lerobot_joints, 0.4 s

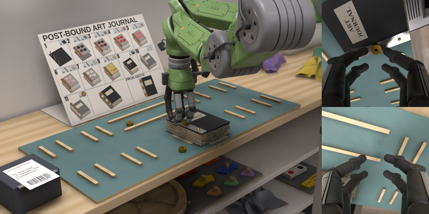R joints -11 5 57 32 142 115 -133, 560 -108 85, 0 0 -100, 27 -96 0, 32, tips 18 -24 147, 18 24 146, -18 24 146, -18 -24 147. L joints -23 -38 83 49 38 -114 37, 403 61 76, 0 0 -100, -91 41 0, 27, tips 18 22 147, 18 -21 147, -18 -21 147, -18 21 147. Torso joints 763. Base. Camera -495 939 626, 69 -62 -38, -67 -74 -2
{"right_j1.pos": -10.6, "right_j2.pos": 4.8, "right_j3.pos": 56.5, "right_j4.pos": 32.5, "right_j5.pos": 142.1, "right_j6.pos": 114.7, "right_j7.pos": -133.1, "right_grip.pos": 25, "right_thumb_x.pos": 18.5, "right_thumb_y.pos": -23.9, "right_thumb_z.pos": 146.6, "right_index_x.pos": 18.4, "right_index_y.pos": 24.0, "right_index_z.pos": 146.3, "right_middle_x.pos": -18.4, "right_middle_y.pos": 23.8, "right_middle_z.pos": 146.4, "right_ring_x.pos": -18.4, "right_ring_y.pos": -23.6, "right_ring_z.pos": 146.7, "left_j1.pos": -23.1, "left_j2.pos": -38.1, "left_j3.pos": 83.3, "left_j4.pos": 48.6, "left_j5.pos": 37.8, "left_j6.pos": -114.5, "left_j7.pos": 36.6, "left_grip.pos": 21, "left_thumb_x.pos": 18.4, "left_thumb_y.pos": 21.6, "left_thumb_z.pos": 146.7, "left_index_x.pos": 18.4, "left_index_y.pos": -21.2, "left_index_z.pos": 146.8, "left_middle_x.pos": -18.4, "left_middle_y.pos": -20.9, "left_middle_z.pos": 146.6, "left_ring_x.pos": -18.4, "left_ring_y.pos": 21.3, "left_ring_z.pos": 146.6, "t1.pos": 763.3, "forward.pos": 0.0, "left.pos": 0.0, "turn_left.pos": 0.0}

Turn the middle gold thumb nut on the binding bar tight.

{"right_j1.pos": -10.6, "right_j2.pos": 4.9, "right_j3.pos": 56.5, "right_j4.pos": 32.4, "right_j5.pos": 142.1, "right_j6.pos": 114.7, "right_j7.pos": -133.0, "right_grip.pos": 25, "right_thumb_x.pos": 18.5, "right_thumb_y.pos": -24.0, "right_thumb_z.pos": 146.5, "right_index_x.pos": 18.4, "right_index_y.pos": 24.1, "right_index_z.pos": 146.2, "right_middle_x.pos": -18.4, "right_middle_y.pos": 23.9, "right_middle_z.pos": 146.4, "right_ring_x.pos": -18.4, "right_ring_y.pos": -23.7, "right_ring_z.pos": 146.6, "left_j1.pos": -24.0, "left_j2.pos": -44.1, "left_j3.pos": 90.4, "left_j4.pos": 43.8, "left_j5.pos": 35.4, "left_j6.pos": -109.7, "left_j7.pos": 86.4, "left_grip.pos": 21, "left_thumb_x.pos": 18.4, "left_thumb_y.pos": 21.1, "left_thumb_z.pos": 146.7, "left_index_x.pos": 18.4, "left_index_y.pos": -21.6, "left_index_z.pos": 146.8, "left_middle_x.pos": -18.4, "left_middle_y.pos": -20.5, "left_middle_z.pos": 146.6, "left_ring_x.pos": -18.4, "left_ring_y.pos": 21.1, "left_ring_z.pos": 146.7, "t1.pos": 763.3, "forward.pos": 0.0, "left.pos": -0.2, "turn_left.pos": 0.0}
